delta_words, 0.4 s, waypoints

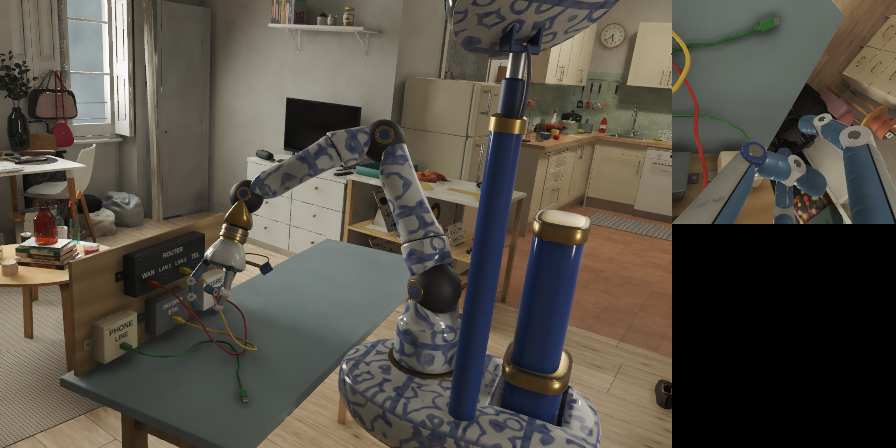R -230 522 1114, -23 89 -39, -44 -45 -77, 38, tips 0 29 102, 22 13 147, -23 14 147. Base. Camera 710, 2 27 96, 100 -8 0

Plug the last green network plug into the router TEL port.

R right 48 down 69 near 13 tipaway 1 ccw 30 tipright 1 close 1t500500500i500500500m501500500 B500500500
